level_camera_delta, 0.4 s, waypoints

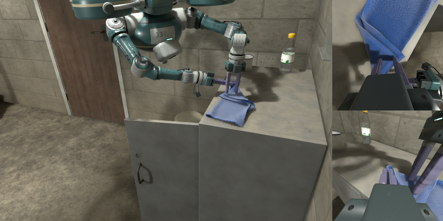R 288 490 1108, 96 26 6, 8 -9 -99, 4. L 275 491 1034, -8 100 0, -100 -8 -5, 32. Camera 1435, -3 49 87, 100 7 0

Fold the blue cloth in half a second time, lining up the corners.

R500500500500500500496 L510493500500500496500
